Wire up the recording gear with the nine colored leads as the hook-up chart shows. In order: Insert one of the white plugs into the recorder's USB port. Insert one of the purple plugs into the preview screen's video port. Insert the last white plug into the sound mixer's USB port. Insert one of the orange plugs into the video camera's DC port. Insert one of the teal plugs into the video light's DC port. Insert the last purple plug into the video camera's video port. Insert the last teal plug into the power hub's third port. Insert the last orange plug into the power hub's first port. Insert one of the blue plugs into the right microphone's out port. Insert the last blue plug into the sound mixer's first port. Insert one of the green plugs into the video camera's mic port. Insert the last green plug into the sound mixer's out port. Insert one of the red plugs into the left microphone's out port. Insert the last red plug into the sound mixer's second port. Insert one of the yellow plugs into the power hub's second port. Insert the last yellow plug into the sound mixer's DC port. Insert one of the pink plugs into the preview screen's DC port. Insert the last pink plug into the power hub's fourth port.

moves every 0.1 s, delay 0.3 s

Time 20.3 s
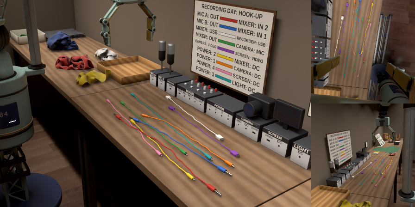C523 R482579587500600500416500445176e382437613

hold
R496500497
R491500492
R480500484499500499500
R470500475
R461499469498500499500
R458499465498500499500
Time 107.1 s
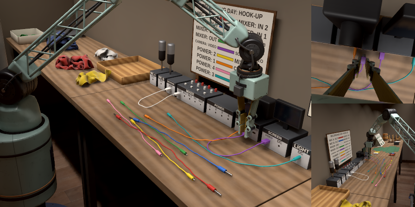C523 R598655548507600507556502418019e490513555

hold
hold
hold
R501499502
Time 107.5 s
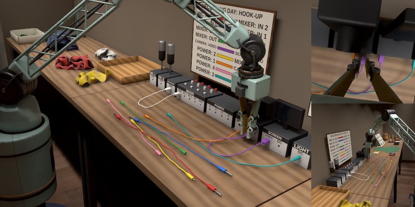C523 R600656550508599506556500417019e491514556

R503499503500500499500
R504500503
R504500503
R504500503
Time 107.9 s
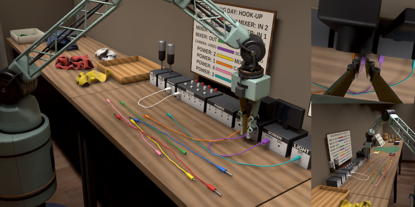C523 R600656550508599506556500417019e491514556

R505499503
R505499504
R506500504
R507500504501500498500
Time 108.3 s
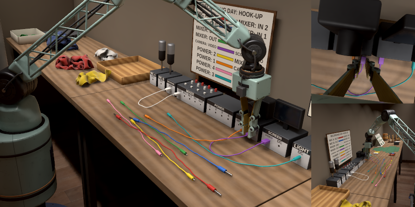C523 R602656551509599506556500417019e492515557

R508500505
R509500506502500497500
R508499506
R507499505
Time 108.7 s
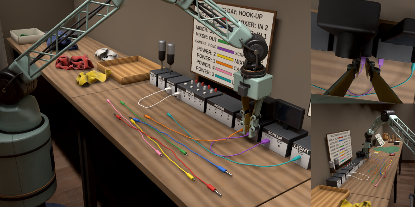C523 R603656552508600506556500417019e493516557

R507499505501500497500
hold
hold
R503499502501500498500
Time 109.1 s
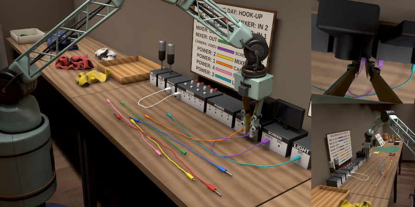C523 R603656552508599506556500417019e493516557

R499499499500500499500
R498499499
hold
hold
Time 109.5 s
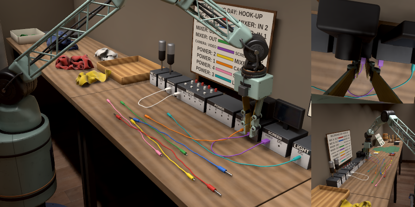C523 R603656552509599506556500417019e493516557

R499499501501500501512
R500499501
hold
hold
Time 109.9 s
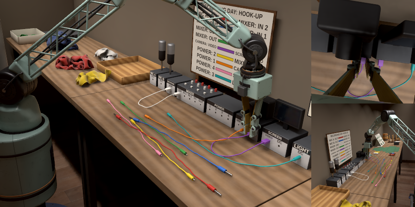C523 R603656552510599506556499417019e492515557

hold
hold
hold
R498493499
R495485498500499500493
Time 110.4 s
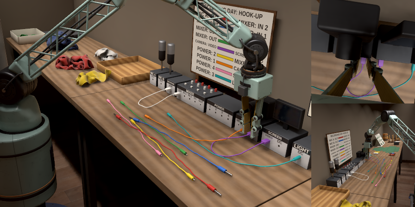C523 R603656552509599506555500417031e492515557

R486474501500495500500
R478471507500491500500
R469478516500486500500
R465490523500483501500
R465501526500481502500
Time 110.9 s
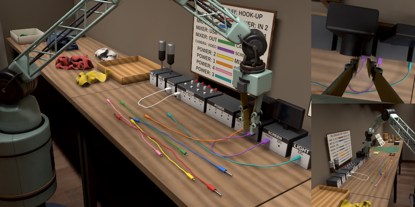C523 R601650552509599507558500418031e489511557

R465502527500481502500
R465502527500481502500
R464501528500481502500
R464502527500481502500
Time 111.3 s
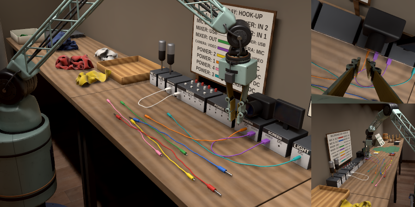C523 R587645560509599508575499434024e479500561

R464502527501481502500
R465502528501480502500
R465502527500481501500
R465502528500481501500
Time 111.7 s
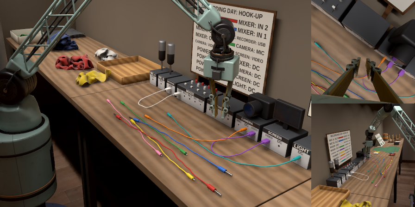C523 R573645572506599509590498456024e471493567

R464502527501481502500
R465502527501481502500
R465502527501481502500
R464501528500481502500
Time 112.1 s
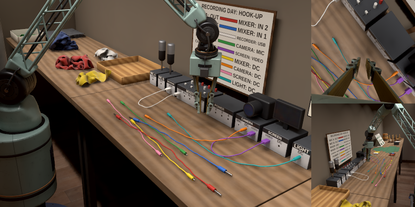C523 R558646583504599510598498483024e464487572

R465502527500481502500
R465501527501481502500
R467502525501482501500
R472501522501484501500
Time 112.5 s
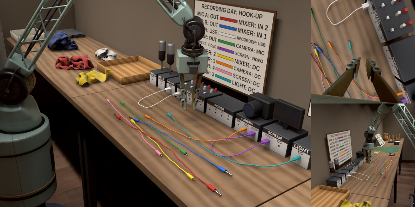C523 R543647595500599510599499510024e457483578

R476501518501488502500
R484501513501492502500
R489501509501495501500
hold
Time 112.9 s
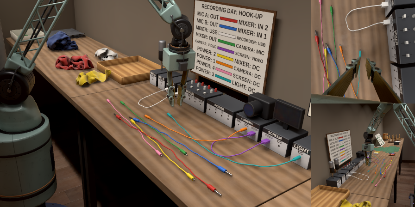C523 R530648605498600509594499535024e450479584

hold
hold
R500500500500500501500
hold
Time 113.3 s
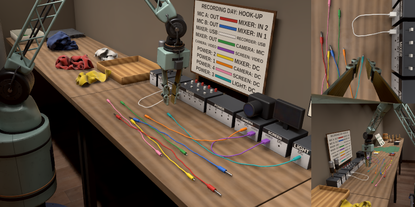C523 R525648609496599510590499543024e448478586

hold
R500506499
R501513498
R501522497
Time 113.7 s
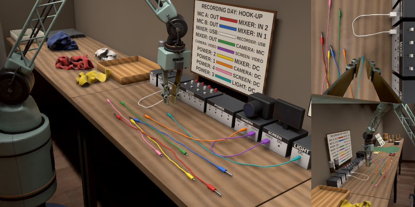C523 R525648609495599510590500543024e449478586

R501526496
R501527497
R501523498
R500516499
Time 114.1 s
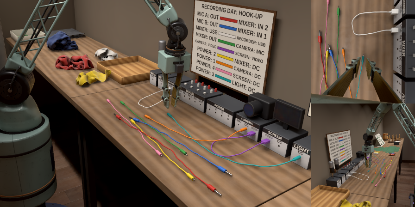C523 R525653608495599510590500543024e452480586

R500509500
R500504500
hold
hold
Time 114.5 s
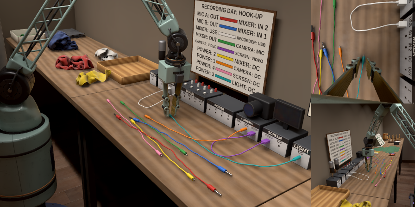C523 R525663607495599510590500543024e459485586

hold
R500500500500500500485
R500501500
hold
